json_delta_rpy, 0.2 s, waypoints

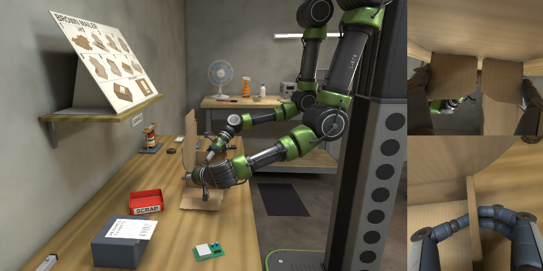R 558 -118 24, 63 -4 -78, -8 -100 0, 7, tips 0 -12 126, 12 12 129, -12 12 129. L 528 97 41, 0 -87 -50, 100 0 -1, 126, tips 0 89 136, 12 -78 144, -12 -80 141. Base. Camera 453 1033 498, 8 -96 -28, -100 -8 -1

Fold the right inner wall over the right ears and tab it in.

{"right": {"position": {"x": 0.6, "y": -1.1, "z": -0.2}, "rotation": {"roll": -0.5, "pitch": 0.9, "yaw": -0.2}, "grip": 0.08, "thumb": {"thumb_x": 0.0, "thumb_y": -1.2, "thumb_z": 0.4}, "index": {"index_x": 0.0, "index_y": 1.9, "index_z": 0.0}, "middle": {"middle_x": 0.0, "middle_y": 1.8, "middle_z": -0.1}}, "left": {"position": {"x": -0.4, "y": -0.5, "z": -0.4}, "rotation": {"roll": 0.1, "pitch": 0.1, "yaw": -0.7}, "thumb": {"thumb_x": 0.0, "thumb_y": -14.4, "thumb_z": 7.1}, "index": {"index_x": 0.0, "index_y": 10.0, "index_z": 3.6}, "middle": {"middle_x": 0.0, "middle_y": 6.8, "middle_z": 3.0}}, "base": {"forward": 0.4, "left": 0.7, "turn_left": 0.0}}
